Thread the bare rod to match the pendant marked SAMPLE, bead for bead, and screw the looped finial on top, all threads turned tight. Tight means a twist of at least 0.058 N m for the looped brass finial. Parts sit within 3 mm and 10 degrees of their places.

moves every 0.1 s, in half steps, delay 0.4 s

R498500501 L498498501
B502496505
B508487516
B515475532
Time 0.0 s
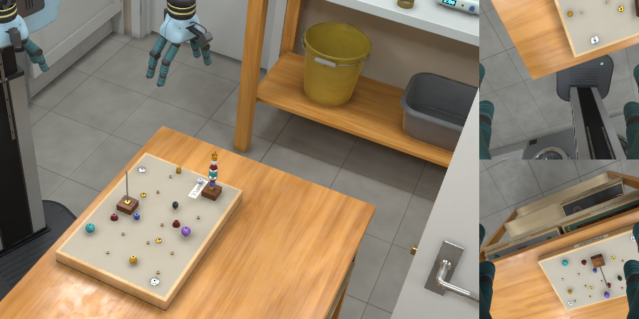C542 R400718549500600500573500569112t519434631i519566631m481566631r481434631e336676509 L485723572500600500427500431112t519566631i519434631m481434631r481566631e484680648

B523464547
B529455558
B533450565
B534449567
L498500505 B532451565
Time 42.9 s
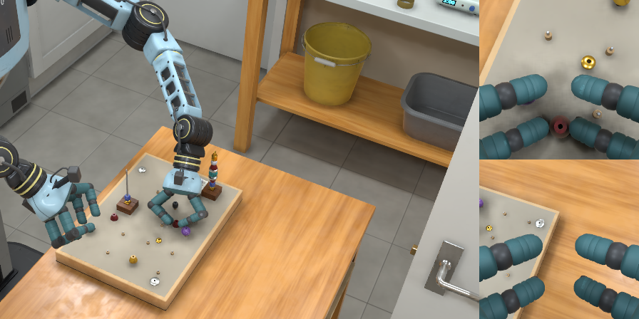C542 R452745469571571494492500400021t519482609i519518609m481519609r481481609e341694450 L488790512488571430402500517014t519515609i519485609m481485609r481515609e461725615

Lt500495500i500505500
Lt500499499i500501499m500501499r500499499
Lt500499498i500502498m500504498r500496498
L499496503t500500498i500501498
L499494503t500499499i500503498m500505498r500495498
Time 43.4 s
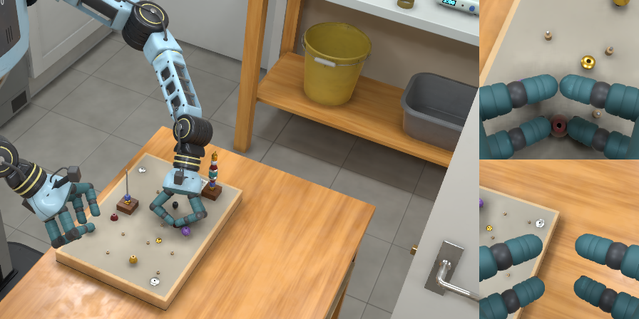C542 R452745469571571494492500400021t519482609i519518609m481519609r481481609e341694450 L488790512488571430402500517000t519507609i519492609m481486609r481514609e461725615

L499490503i500501499m500502499r500498499
L497486503
L497482503
L499476503
L499470503
L499466503
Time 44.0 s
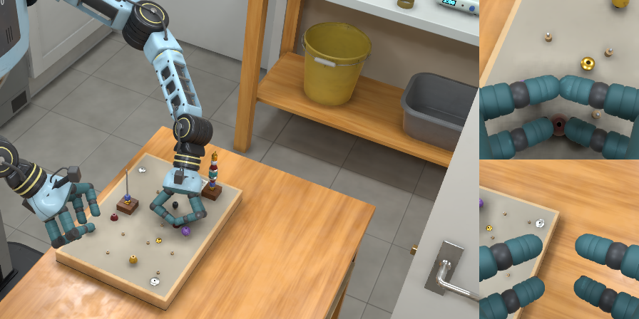C542 R452745469571571494492500400021t519482609i519518609m481519609r481481609e341694450 L488789512488571430402500517000t519507608i519493608m481488608r481512608e461725615

L499468503m500502500r500498500
L499472503m500501500
Lt500498501i500503501m500504501r500496501
Lm500504501r500496501
Lm500504501r500496501
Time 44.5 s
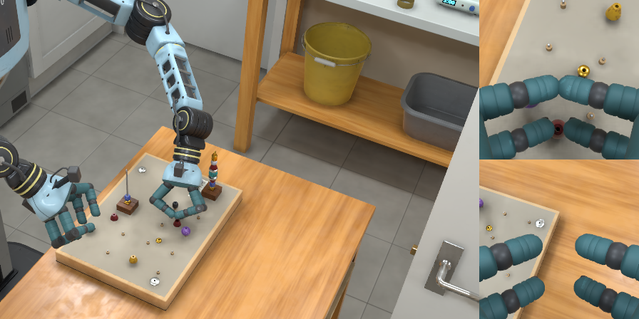C542 R452745469571571494492500400021t519482609i519518609m481519609r481481609e341694450 L487784512488571430402500517000t519506608i519493608m481489608r481511608e463722617

Lt500499499i500501499m500501500r500500501
Lt500497498i500504497m500502498r500498498
L499502503t500498498i500503497m500501498r500499498
L499514503t500503499i500498498m500496499r500503499
L497522503t500511500i500490500m500490501r500510501
Lt500514500i500487500m500488501r500513501
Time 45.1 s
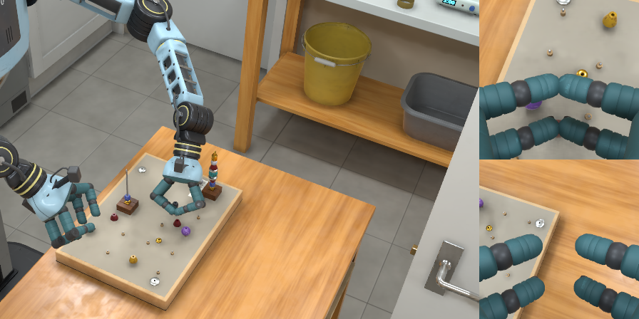C542 R452745469571571494492500400021t519482609i519518609m481519609r481481609e341694450 L487781512488571430402500517000t519506610i519493610m481493609r481507610e463721618

L499508503m500490501
hold
hold
hold
L499508504
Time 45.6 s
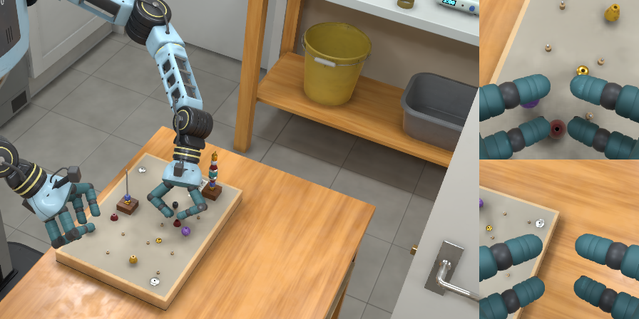C542 R452745469571571494492500400021t519482609i519518609m481519609r481481609e341694450 L487784512487571430402500518019t519518609i519483609m481483609r481518609e463723617

L502518506
L502524506
L502524506
L499518503
L499510503
L499504503
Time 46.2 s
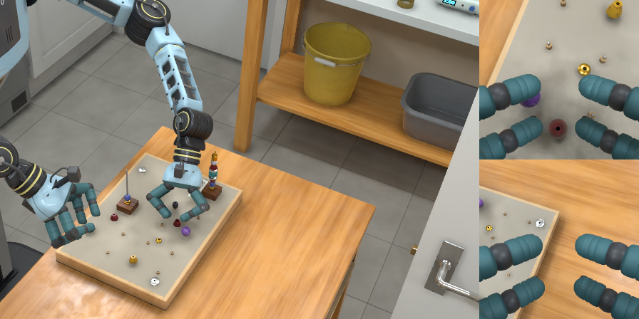C542 R452745469571571494492500400021t519482609i519518609m481519609r481481609e341694450 L488786512487571430402500518024t519520609i519480609m481480609r481520609e462724616

hold
hold
hold
Lt500495500i500505500m500505500r500495500
hold
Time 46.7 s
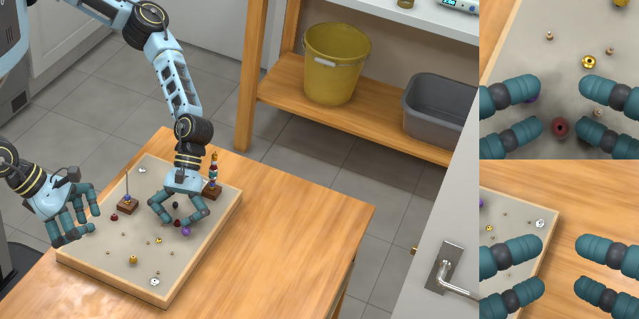C542 R452745469571571494492500400021t519482609i519518609m481519609r481481609e341694450 L488789513488571430402500518024t519520609i519480609m481480609r481520609e461725616

Lt500495500i500505500m500505500r500495500
Lt500495500i500505500m500505500r500495500
Lt500495500i500505500m500505500r500495500
Lt500495500i500505500m500505500r500495500
Lt500495500i500505500m500501500r500499500
Lt500495500i500505500m500500499r500500499
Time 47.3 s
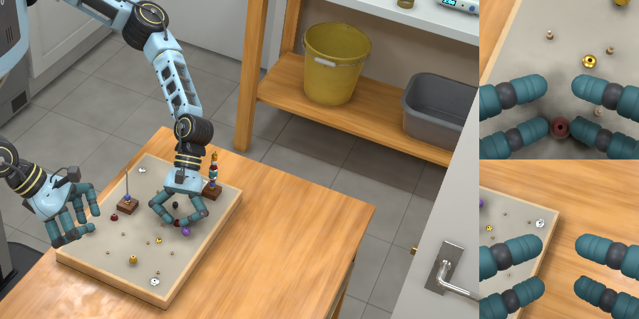C542 R452745469571571494492500400021t519482609i519518609m481519609r481481609e341694450 L488790513488571430402500517014t519515609i519485609m481485609r481516609e461726616

Lt500495500i500505500
Lt500500499i500501499m500502498r500498498
Lt500499498i500502497m500505497r500495497
L497496503t500500498i500501498m500504498r500496498
L497492503t500498499i500502498m500505498r500495498
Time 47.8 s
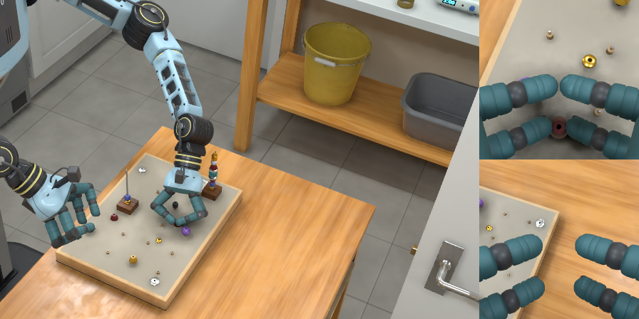C542 R452745469571571494492500400021t519482609i519518609m481519609r481481609e341694450 L488789513488571430402500517000t519507610i519492609m481487609r481513610e461725616

L499490503t500500499i500500499m500503499r500497499
L499486503t500500499
L499482503500502500500t500501500
L499474503t500499500i500502499m500504498r500497498
L499468503m500504497r500496498
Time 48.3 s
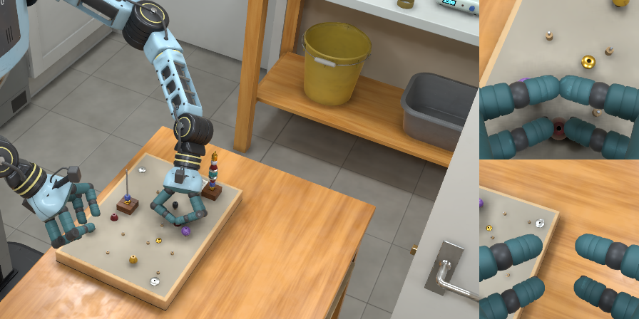C542 R452745469571571494492500400021t519482609i519518609m481519609r481481609e341694450 L488789513488571430402500517000t519507608i519493608m481489609r481511609e461725616

L499466503
L497468503i500501500m500502498r500498499
L497474503
hold
L499494503
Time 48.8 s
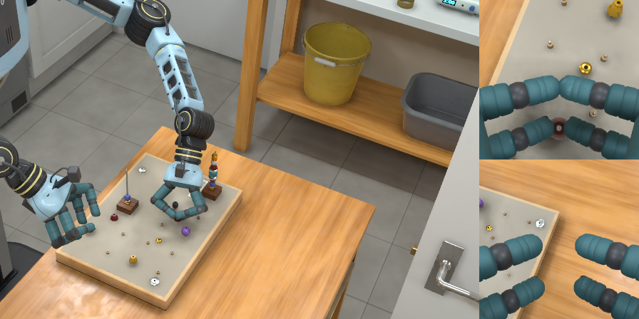C542 R452745469571571494492500400021t519482609i519518609m481519609r481481609e341694450 L488784513487571431402500518000t519507608i519493607m481489609r481511609e463722617

hold
hold
hold
Rt500497500i500503500m500503500r500497500 L501480502499486509500
L506460500498472521500
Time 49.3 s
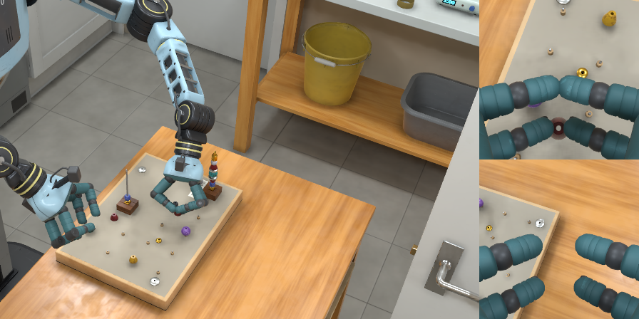C542 R452745469571571494492500400021t519482609i519518609m481519609r481481609e341694450 L488781513487571431402500518000t519507608i519493608m481488609r481511609e463721618

L511444501497454537500
L515438502494444548500
L515438502492438555500
L515436502491438557500e509466522
L511436503490438560500
L509434503488440562500
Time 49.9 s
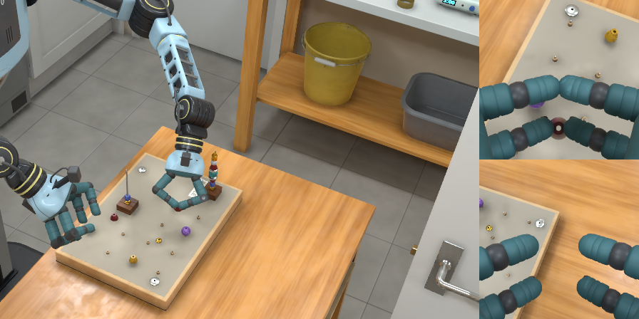C542 R452745469571571494492500400026t519479609i519521609m481522609r481478609e341694450 L489774512490568428401486500000t519507608i519493608m481488609r481511609e465717621

L506434505487442565500
R502496506501500497500 L506434505485444566500
R519490515508498491500 L504432507483446566500
R540480527518496484500 L502432508484448568500
R566464544531494473500 L499432509482450569500
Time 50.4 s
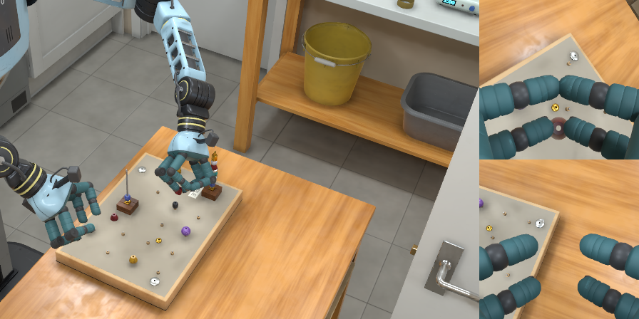C542 R452745469571571494492500400027t519479609i519521609m481522609r481478609e341694450 L493761512497561421423448463000t519507608i519493608m481488609r481511609e466711626

R584450560544492465500 L499430509481452571500
R594436571552490458500 L494430508479456572500
R592428578558486457500 L493430511477458574500
R585418582560482456500e562500504 L489430512477462574500
R575410585564480457500e572480509 L487430512477464574500
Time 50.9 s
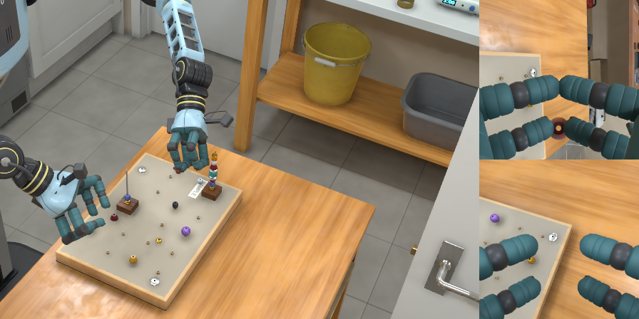C542 R461741474578563504495513401027t519479609i519521609m481522609r481478609e347694450 L494745513504549413484415451000t519507608i519493608m481488609r481511609e467701633

R564404585565476459500e579446517 L483430514477468574500
R553402582564472463500 L483432514477470574500
R541402571560472464500 L483434514477474572500
R530410568557472469500 L483440514477478568500
R520442563541478477500 L486458509483484547500
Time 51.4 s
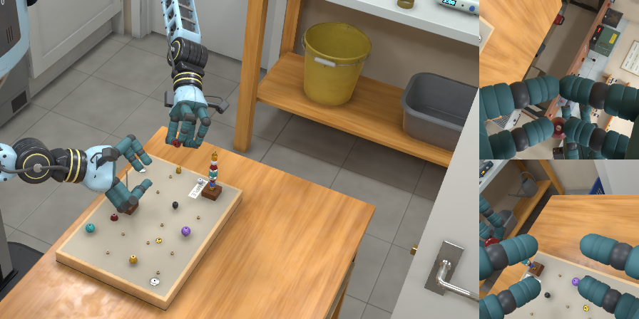C542 R480723492590528535515554417027t519479609i519521609m481522609r481478609e361691451 L493730515508537407546416470000t519507608i519493608m481488609r481511609e466693639

R516478556
R510500537 L494494502498498507500
L496498501
R500502506502500499500 L496498501
R497498503
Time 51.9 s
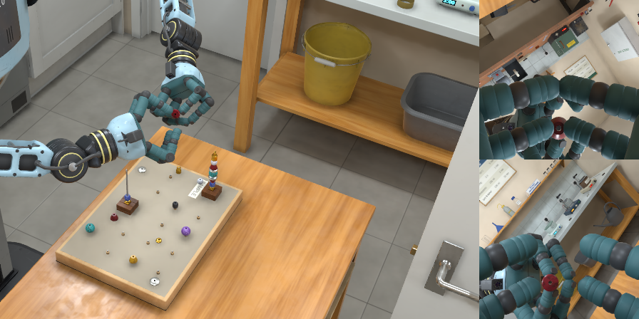C542 R488706507583493555541574448027t519479609i519521609m481522609r481478609e372687455 L490718517509527404582444492000t519507608i519493608m481488609r481511609e465689643

hold
hold
hold
L496500501
R496500499 L496500499
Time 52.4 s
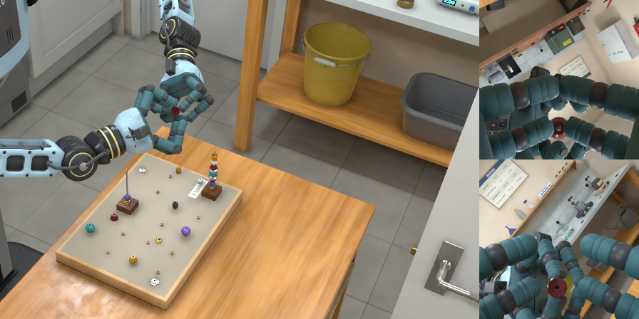C542 R489706512582488556544575451027t519479609i519521609m481522609r481478609e375689456 L490717517509526404584446494000t519507608i519493608m481488609r481511609e465688643

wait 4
R502502512
R503506524
R505508530
R507508527
R504506520
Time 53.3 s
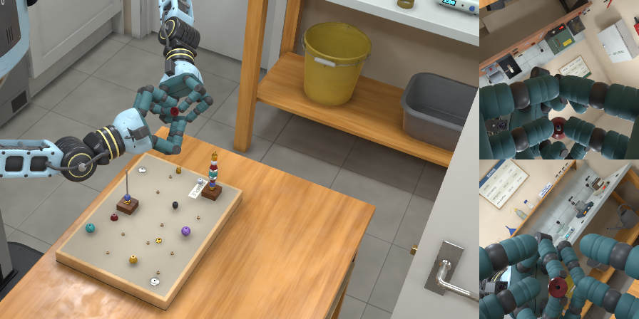C542 R489706511582488556544575451027t519479609i519521609m481522609r481478609e375689455 L489717517509526404584446494000t519507608i519493608m481488609r481511609e465688643

R502504512 L496498501
hold
hold
hold
Rt500505500i500495500m500495500r500505500
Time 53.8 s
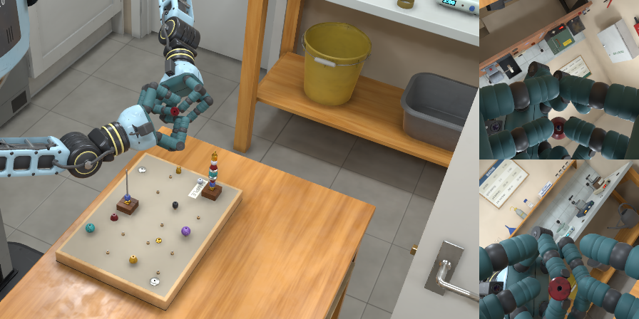C542 R491708516582489556544575451027t519479609i519521609m481522609r481478609e378691456 L490717517509526404584446494000t519507608i519493608m481488609r481511609e465688643

hold
Rt500505500i500495500m500495500r500505500
Rt500505500i500495500m500495500r500505500
Rt500505500i500495500m500495500r500505500
Rt500505500i500495500m500495500r500505500
Rt500505500i500495500m500501500r500499500
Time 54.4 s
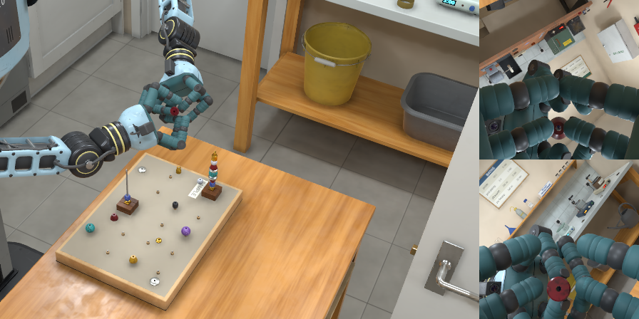C542 R491708517582488556544575451019t519483609i519518609m481518609r481482609e378692457 L489717517509526404584446494000t519507608i519493608m481488609r481511609e465688643

Rt500505500i500495500m500501500
Rt500505500i500495500m500501499
Rt500505500i500495500
Rt500500499i500500499m500498499r500501499
Rt500501498i500498498m500496498r500504498
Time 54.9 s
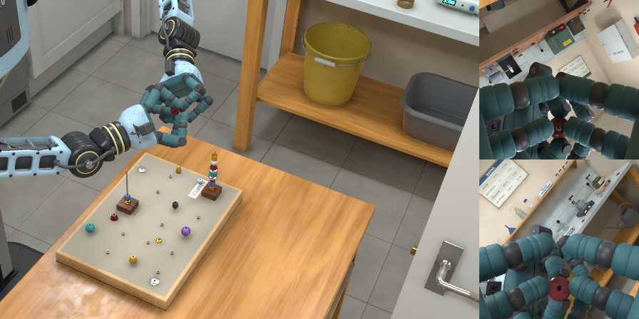C542 R491708517582489556544575451005t519490609i519511609m481515610r481485610e378692457 L489717517509526404584446494000t519507608i519493608m481488609r481511609e465688643

Rt500500498i500499498r500503498
Rt500502499i500497498m500496498r500504498
Rt500501500i500499499m500498499r500502499
Rt500501500
Rt500500499
